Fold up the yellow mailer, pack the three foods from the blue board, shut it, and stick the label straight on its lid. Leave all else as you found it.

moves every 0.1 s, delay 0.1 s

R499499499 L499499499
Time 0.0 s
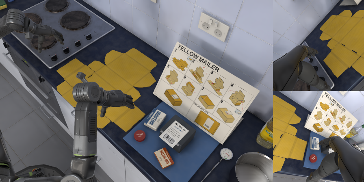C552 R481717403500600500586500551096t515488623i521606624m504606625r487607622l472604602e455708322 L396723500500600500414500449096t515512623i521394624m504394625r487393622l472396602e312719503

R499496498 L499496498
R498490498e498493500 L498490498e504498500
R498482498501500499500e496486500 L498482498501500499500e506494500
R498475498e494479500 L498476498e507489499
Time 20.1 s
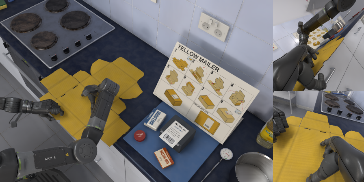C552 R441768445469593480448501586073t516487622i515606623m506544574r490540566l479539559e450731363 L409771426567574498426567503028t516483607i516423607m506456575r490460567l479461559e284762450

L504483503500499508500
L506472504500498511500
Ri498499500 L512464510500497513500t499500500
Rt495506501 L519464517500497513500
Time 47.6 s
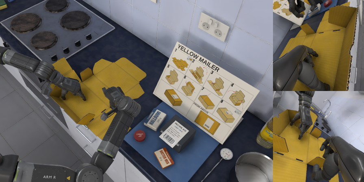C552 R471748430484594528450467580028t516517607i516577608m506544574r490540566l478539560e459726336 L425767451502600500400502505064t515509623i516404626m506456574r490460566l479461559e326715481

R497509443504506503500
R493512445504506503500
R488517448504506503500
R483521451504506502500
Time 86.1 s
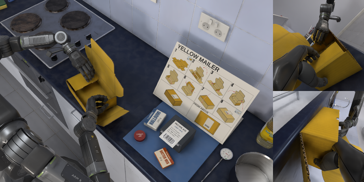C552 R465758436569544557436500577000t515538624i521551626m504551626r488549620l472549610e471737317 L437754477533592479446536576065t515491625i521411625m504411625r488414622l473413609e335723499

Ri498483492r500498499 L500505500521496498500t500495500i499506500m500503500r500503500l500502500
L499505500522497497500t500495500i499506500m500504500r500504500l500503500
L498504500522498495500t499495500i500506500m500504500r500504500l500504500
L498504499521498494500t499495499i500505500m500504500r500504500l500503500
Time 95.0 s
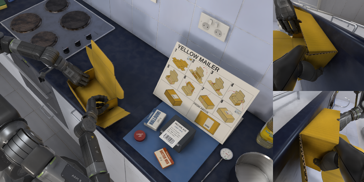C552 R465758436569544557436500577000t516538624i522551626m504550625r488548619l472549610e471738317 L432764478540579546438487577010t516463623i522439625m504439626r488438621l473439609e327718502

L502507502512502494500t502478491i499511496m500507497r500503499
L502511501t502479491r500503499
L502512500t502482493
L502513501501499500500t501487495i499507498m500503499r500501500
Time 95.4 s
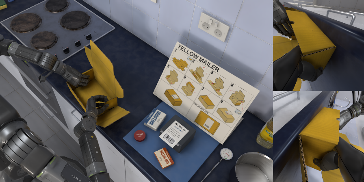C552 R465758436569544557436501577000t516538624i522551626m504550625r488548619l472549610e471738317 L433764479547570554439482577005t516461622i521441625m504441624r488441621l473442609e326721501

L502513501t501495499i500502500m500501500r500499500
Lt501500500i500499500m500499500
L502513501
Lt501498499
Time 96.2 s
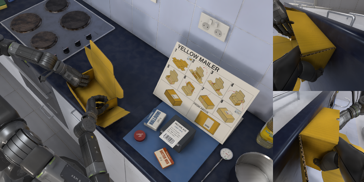C552 R465758435570544557436501577000t516538624i522551626m504550625r488548619l472549610e471738317 L433765479547571553439483578008t515463623i521440625m504441624r488440620l473442609e326721501

Rr500500501 Lt501495499i500501500
R500501501t502513496i498491497m500498499r500500501 L502510502t500504502i500499501m500500501r500503501l500499500
Rt500501500i500501500m500499500r500500499 L502508501t501493498i499504499m500501500
R502500498t500499500m500501500r500501499l500501500 L502506501t502481492i499511496m500505498r500503501
R506498493t500499500i501501501m500502500r500502499l500502500 Lt503473488i499514494m500506497
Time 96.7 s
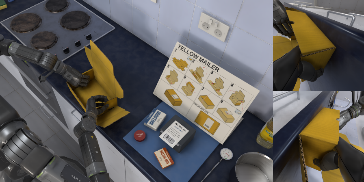C552 R465758436569544557436500577000t516537625i521552626m504551626r488548619l472549610e471738317 L433765479547571553440482578008t515463623i521440625m504441625r488443622l473441609e326721501

R507492491498500504500t500498499i500501500m500502499r500503500l500503500 Lt503478490r500504498l500501500
R504484493494501510500t500498499i500502500m500503499r500503500l500504500 Lt502480492i500512496r501505498
R500478497491502514500t500492500i499509500m500509500r500510501l499512500 Lt502481492
R498476499489502517500t500486500i500518500m500515501r500512502l499518500 Lt502482492i499511496r501503499
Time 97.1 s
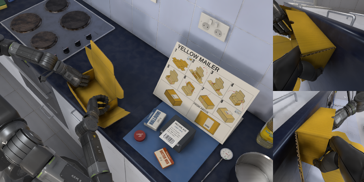C552 R466756433567550555437499577002t516535624i522551626m504553625r488551619l472552609e474732315 L434765479547571553439482577005t516461622i521441625m504441624r487443621l473442609e326721501

R497476499488502518500t499483500i499520499m500514500r500516502l500517500 Lt502483493i499510496m500504498r500503499
R498475498488502518500t499483500i500515499m500514500r500517502l500516500 Lt501485494
R498476498488502517500t500483500i500518499m500515500r500519501l500519500 Lt501486495i500509497m500503499
R498476498489502518500t500489500i500514500m500516500r500514501l500516500
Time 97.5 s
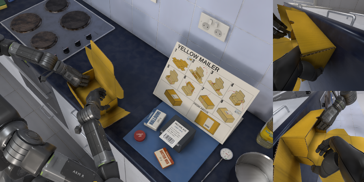C552 R465746431553573543440497580042t515515624i521573626m504571625r487571622l471574610e481724320 L434765479547571553439482578005t516461623i521441625m504441624r488443622l473442609e326721501

R499477497489502518500t500495500r500512500l502510499 L498507501502497499500
R501477496488502518500m500506500l502503499 L493507500502493499500
R502478494488502518500 L489507499502490500500t501487495i499509497
R504479492488502518500l500501500 L487507498503489500500i499508497
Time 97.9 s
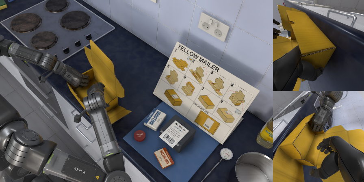C552 R464738429535589529443496582062t515508624i521585626m504585625r487585622l473587609e485719326 L433765479545571555436482575006t515461623i521441625m504441625r488443622l473442609e326722500

R513484486492501517500 L486506497503489499500t501487495
R528489477499500516500 L485506497502489499500
R541495470505499515500 L487506498502491499500
R547497466508500515500
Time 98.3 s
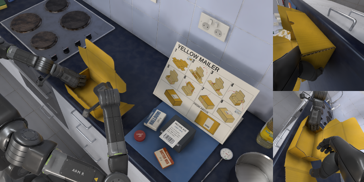C552 R470733423514596522445489583062t515508624i521585626m504585625r487586622l473588609e485714323 L428765478537571560427482566006t515461623i521441625m504441625r487443622l473442609e325725499

R548498467508500514500
R547498468508500514500
R545501470508499514500
R544507471508499515500
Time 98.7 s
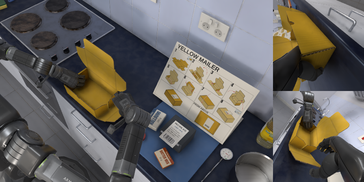C552 R488732410496594533449469580062t515508624i521585626m504585625r487586622l473588609e479705306 L427765478535571561425482564006t515461623i521441625m504441625r487443622l473442609e324726499

R534521477508499514500e498504498
R519537488508499514500e500516504
R503546499506499511500e500521506
R494543506503499507500e500522507
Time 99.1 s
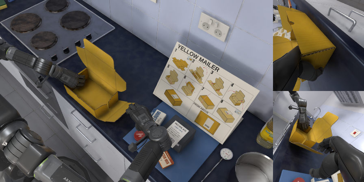C552 R499741403478587544456451575062t515508624i521585626m504585625r487586622l473588609e477706304 L427765478535571561425482564006t515461623i521441625m504441625r487443622l473442609e324726499

R493528506e499515504
R495514504
hold
hold
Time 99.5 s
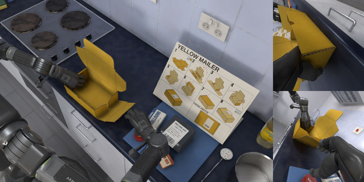C552 R497752404474585545457448574062t515508624i521585626m504585625r487586622l473588609e477712306 L427765478535571561425482564006t515461623i521441625m504441625r487443622l473442609e324726499

hold
hold
hold
R500498501
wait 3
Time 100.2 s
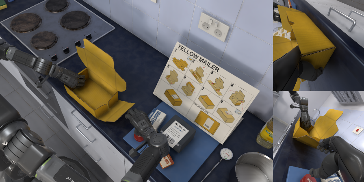C552 R497751404474586545457448574062t515508624i521585626m504585625r487586622l473588609e478713306 L427765478535571561425482564006t515461623i521441625m504441625r487443622l473442609e324726499

R492496513505498503500t500499500i500501500m500501500r500501500l500501500
R485491525509496505500t500498500i500503500m500503500r500503500l500502500
R478485532509493506500
R475480530507492504500t500497500i500503500m500503500r500503500l500502499
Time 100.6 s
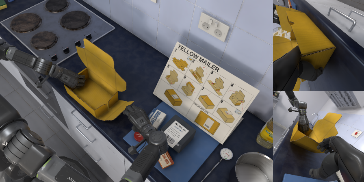C552 R494749410469581550457441569065t515507624i521587626m504587625r487588622l472590609e478716309 L427765478535571561425482564006t515461623i521441625m504441625r487443622l473442609e324726499

R472483530505492504500t500496500i500503500m500504500r500503500l500504499
R470487531506492504500m500504500
R468492534506491505500t500497500i500503500m500504500r500503500l499505498e503520527
R467494535506490505500m500503500e503520532
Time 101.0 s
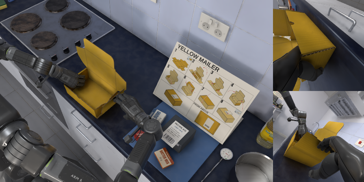C552 R483743422459575552454434559073t515503624i521590626m504591625r487591622l473592608e479724317 L427765478535571561425482564006t515461623i521441625m504441625r487443622l473442609e324726499

R469497534504490504500e503519534
R471502531503490502500t500501500i500500499m500498500r500499500l500499500e502518534
R472509528500493499500t500505500i500499500m500498500e501513529
R472514525496496496500t501510500i500497500m500497500r500498500l500498501
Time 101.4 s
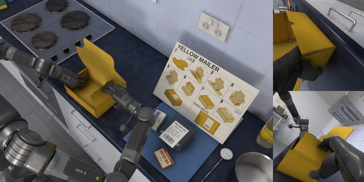C552 R472743434449570550450429549074t515502624i521590625m504592625r487592622l472593607e481731330 L427765478535571561425482564006t515461623i521441625m504441624r487443622l473442609e324726499

R476516518493500491500t501515500i500494501m500496500
R482516510491502486500t500499500i500498500r500498500l500498501
R488514505490503483500r500497500
R489514503490503482500t500498500i500500499m500497500r500498500l500495501
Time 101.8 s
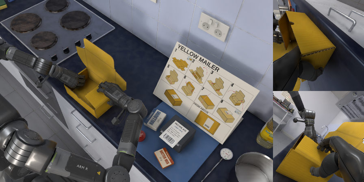C552 R464749440458580542441441555062t515510625i521587626m504588625r487590622l472591608e481732335 L427765478535571561425482564006t515461623i521441625m504441624r487443622l473442609e324726499

R492513502491503482500t500503500i500501500m500499500r500496500
R494512500491502482500t501511499i500497500m500498500r500495500l500495500
R495512499491502482500t501508500i500498500m500499500
R496513499490502482500i500495500m500498500r500496500l500498500
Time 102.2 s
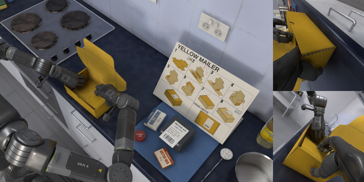C552 R462755440480592532432463563060t515512624i520587625m504586625r487585622l472585609e484727336 L427765478535571561425482564006t515461623i521441625m504441624r487443622l473442609e324726499

R496513500489501483500t501505500i500495500m500497500r500496500l500498500 Lt500487495r500504498
R498513501487500484500t501505500i501495500m500497500r500496500l500497500e507490518
R499512501486500485500t500505500i501496500m500497500r500496500l500497500
R500512500486500485500t500505500i500496500m500497500r500497500l500497500
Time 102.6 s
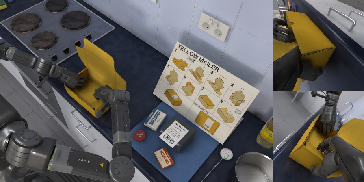C552 R463760439502598518427489567051t515516624i521582625m504583625r487580622l472582609e486723340 L427765478535571561425482564006t515461623i521441625m504441624r487444621l473442609e324726499

R500510500486500485500i500495500m500497500r500497500l500497500
R500508500486500485500t500505499i500497500m500496500r500497500l500496500
R500506500490500488500t500505499i500497500m500496500r500496500
R501504499494500493500t500505499i500497500l500497500
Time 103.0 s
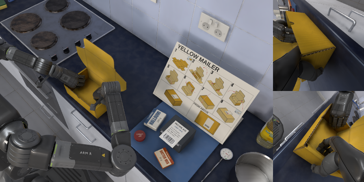C552 R463764439519598501427513567044t515520624i521579625m504580625r487577622l472579609e488721349 L427765478535571561425482564006t515461623i521441625m504441624r487444621l473442609e324726499

R501503498t500504500i500496500m500497500r500497500l500497500
R501501498t500505500i500496500m500497500r500497500
R501501498t500503500i500496500l500498500
R501501498t500503500i500495500m500497500r500497500l500497500
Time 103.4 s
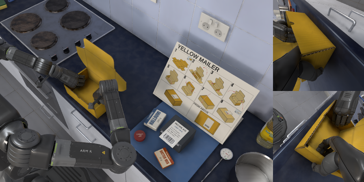C552 R464765438524597496428521566036t515525624i521577625m504576625r488573622l472575609e488720352 L427765478535571561425482564006t515461623i521441625m504441624r487444621l473442609e324726499

R501501498502500502500t500505499i500494499m500497499
R502501497504500504500t501506499i500494499m500497499r500498500
R503500496506500506500t501507498i500493499m500497499r500498500l501498500
R504499496507500508500t501507499m500497500
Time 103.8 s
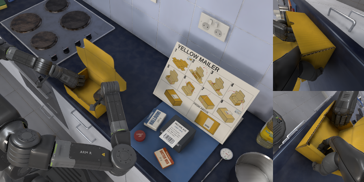C552 R465765437521598500427516567030t515528623i521574625m504573625r488571622l472572609e488721349 L427765478535571561425482564006t515461623i521441625m504441624r487444621l473442609e324726499

R504498496508500508500t501507498i500493499m500496499r500497499
R504499497508500509500t501507499i500492499l500499500
R503499497508500508500t500508498i500491498m500495499r500496499l500498500
R504499497507500508500t500508498i500490498m500495499
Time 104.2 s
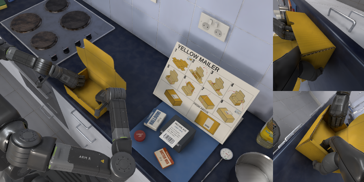C552 R465765437510599509426501568026t516532623i521572625m504572624r487570622l473571609e487722343 L427765478535571561425482564006t515461623i521440625m504441625r487444621l473442609e324726499

R503499498505500505500t500509497i500490498m500494499
Rt501510498i500489498l500499500
Rt501510498m500493499r501495499
Rt501512497i499488498l500499500
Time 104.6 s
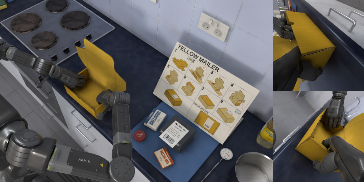C552 R465765436504599515426493567023t515533623i521571625m504571625r487570622l473569609e486723339 L427765477535571561425482564006t515461623i521440625m504441625r487444621l473442609e324726499

R501499500500501500500t501514496i499487497m501492498l500498500
Rt501515495i499486497r500495499
Rt502516494m500492497l500498500
R500499500t502517494i500487496m500492497r500495499l500498500
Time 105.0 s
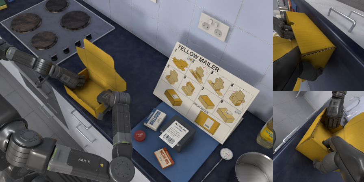C552 R466765436505599515427493568018t515535623i521568625m504568625r488567622l473567609e486723339 L427765477535571561425482564006t515461623i521440625m504441625r487444621l473442609e324726499

Rt502518494r500495499
Rt502518493i500488496m500493498
Rt502519493i499488497r500496499l500499500
Rt502519492m500494498r500496499l500499500
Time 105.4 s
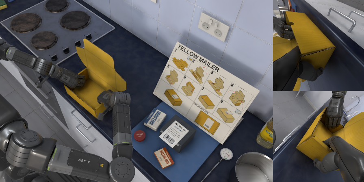C552 R466765436505599515427494568011t515538622i521564624m504564624r488564621l472566609e486723338 L427765477535571561425482564006t515461623i521440625m504441624r487444621l473442609e324726499

Rt503520492i499488497m501494498r500496499l500498500
Rt503521491i500488496m501494498r500496499l500498500
Rt504522490i500488496m500494498r501496499l500498500
Rt504523490i500489496m500495499r500498500l500498500 Lt500486495r501503499
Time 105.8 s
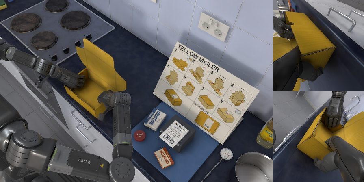C552 R467765436505599515427494568004t515540622i521559624m505560623r487561620l472563609e486723338 L427765478535571561425482564006t515461623i521441625m504441624r487444621l473442609e324726499

Rt504524489i499488496m500495499l500498500 Li500509497
R496499502502499496500t503518493i499492497m500497499 Lt500486494
R495498502505499490500t502510497i500496499m500498500
R495498503508499484500t501505499i500498499m500499500r500499500 Li499508497
R496497503509500482500t501502500i501500500m500501500
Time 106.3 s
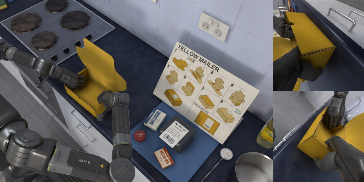C552 R467765436510598517426496567005t515540622i520559624m504560624r487561621l472562609e486722337 L427765478535571561425482564006t515462623i521441625m504442624r488444621l473442609e324726499

R497497505510500481500t501500500i500502500 L498506501t500485494i499509497
R499497506510499481500t500499500m500502501 Lt501484494
R502498507510498481500t499499500i500502501m500502501
R504498508510498481500t498495501m500501501r500503501l500503500e499501498
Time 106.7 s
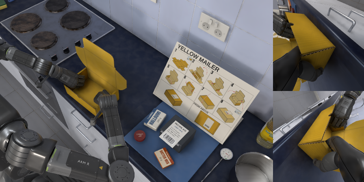C552 R467765438533590528426506567010t517536624i521561624m504561624r487560621l472561609e486722335 L427765478534571562425482563006t515462623i520441625m504442624r488445621l473442609e324726499

R506499509509498481500t499498501i500498501m500496501r500498501l500499500 Lt500485494i500508497
R507500510509497482500i500496500
R506504510507497486500t500502500i500499500m500501500r500497500
R503509507504498492500t500508498i500498499m500500499r500496499l500496500 Lt500486495
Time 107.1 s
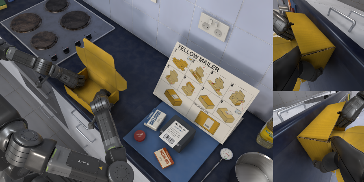C552 R470764441553575540427516566012t515533625i521560625m504559626r487559622l472561609e485723334 L427765478534571561425482563005t515462623i520441625m504442624r488445621l473442609e324726499

R501511504t501512497i500496499m500499499
R500510502t501513496i500495498m500497499
R500511502t501511497l501500500 Li500507497m501502499
Rt501505498i500500499m500501500r500503500l500503500
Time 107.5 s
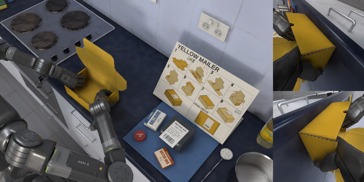C552 R471765443557570544427518565007t515536624i521558625m504559625r487556621l472558609e485725334 L427765478534571562425482563006t515462623i520441625m504442624r488445621l473442609e324726499

R500511502t501499500i500503501m500503501r500505500l500505500
Rt501497500i500503501r500506500l500505500
R501511502501501498500i500503501 Lt500484494i500508497
Rt501499500
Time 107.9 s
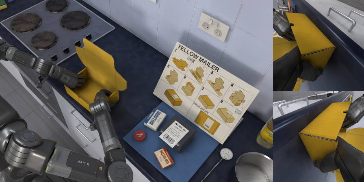C552 R471765443556571543426518565012t514533624i521560625m504560625r487560621l472562609e485725335 L427765478534571562425481563006t515462623i521441624m505442624r488445621l473442609e324726499

Lt501484493
hold
hold
R501503501t500493500i500506500m500506500r500506500l500506500 L500502500t500492498i500504499m500501500r500501499
R501497502t500486500i500511500m500512500r500511500l500510500 L501499499t500500501i499500500m500500501r500500501
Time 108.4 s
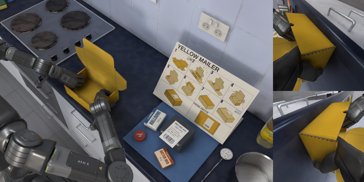C552 R471765443555571544426518565014t515532624i521561625m504561625r487562621l473563609e485725335 L427765478534571562425481563006t515462623i521441624m505442624r488445621l473442609e324726499

R501496502t500480499i500515500m500514500r500514500l500513500 Lt500501500i500499500m500499500r500499500l500499500
R500497502502501498500t500482499m500512500r500511500l500512500 L501498500501500498500t500501500i500498500m500498500r500498500l500498500
R499496499504500502500t500487498 L499496500498501494500t499501499i500497500m500497499r500497500l500497500
R500491498507499506500t500493499i500502500m500503500 L498492500495502491500t499501499i500497500m500496500r500496500l500496500
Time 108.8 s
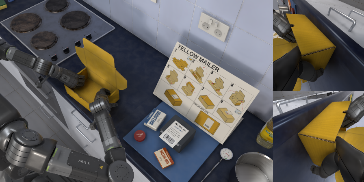C552 R471765444556570544427518565047t515513624i521575625m504575625r487576621l473577609e485725335 L427764478535570562425482563010t516465624i521440625m505441625r488444621l473441609e324726499

R500477496506499506500t500498500 L496479499495502493500t499509500i500491500m500491500r500491500l499488500
R498464496i500507500m500506500r500506500l500504500 L496465498t500518501i500485501m500486501r500486500l500487501
R498455498498500503500t500497501i500512500m500512500r500512500l500511499 L497455498497497498500t500518501i500486501m499486501l500487501e504478508
R500455499495500505500t500491501i500516500m500516500r500516500l500515497 L498455500494492499500t500511501r500489500l500490500
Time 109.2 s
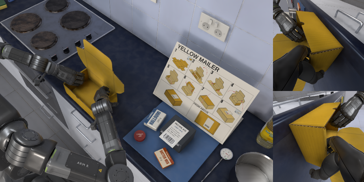C552 R471757443551570549425509565056t515507623i521578625m504579625r487579621l472581609e485721331 L427757477542570557425492566027t515473624i521431625m505432625r488435621l472430609e319724499

R503458498491499509500t500489501i500514500m500515500r500514500l500514496 L498458502491487498500i500497500r500492500l500493499
R506462494488499512500i500509500r500509500l500508497 L497463503489484498500
R510470485486499513500l500503499 L494468507487483497500m500499500
R513479478486499513500l500501500 L490470510487483497500
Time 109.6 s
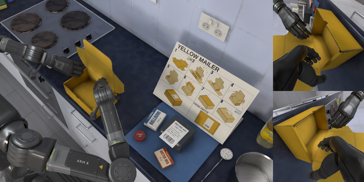C552 R472742441543580542424508564085t515497624i521596625m504597626r487597621l472598606e488713335 L426742478536575555416500554047t515485625i521422625m504423625r488423621l473420609e322718502

R516488472486499513500 L485473514487482497500
R518493471487499513500 L483476515488482497500
R518496470487499513500 L482478517487482497500
R518497470486499514500 L481479518487482497500
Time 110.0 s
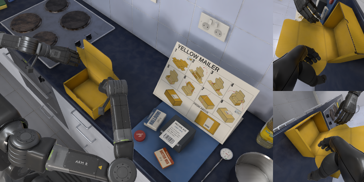C552 R477736431528592527421506561087t515496625i521598625m504598625r487598621l473597606e489709332 L421732482527583549406511533048t515485625i521422625m504422625r488422621l473419609e319714502

R518497470486499513500 L480479518487483497500
R519498469486499513500 L479480519487483497500
R519498468487499512500 L480480519487483497500
R518498469489499510500e499494494 L480480519487482497500
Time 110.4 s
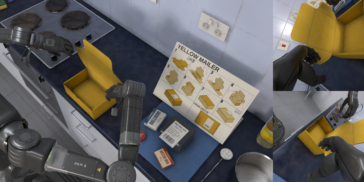C552 R483735419510599510420502560087t515496625i521598625m504598625r487598621l473597606e489707330 L413724489520590539402519508048t515485625i521422625m504422625r488422621l473419609e312711502

R512498479493499506500 L480479519488482497500
R505499490 L481480518488483498500
L487487512492489499500
L493494505
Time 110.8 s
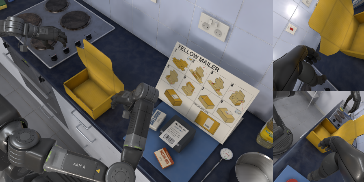C552 R488735410500600501419500558087t515496625i521598625m504598625r487598621l473597606e488705328 L406717496516595527404521482048t515485625i521422625m504422625r488422621l473419609e306707502

L498499500500499500500
hold
hold
hold
